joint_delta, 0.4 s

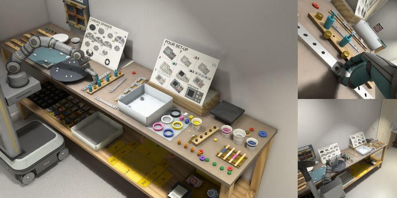R joints 37 42 -30 70 4 38 28, 362 -512 863, 1 0 -100, 10 -100 0, 18, tips 13 22 104, 21 53 105, 5 53 105. Torso joints 416. Base. Camera -878 -2135 2248, 59 53 -61, 66 -75 -1

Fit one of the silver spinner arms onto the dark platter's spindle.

R537445528481538536467485t503528489i498486495m500487494
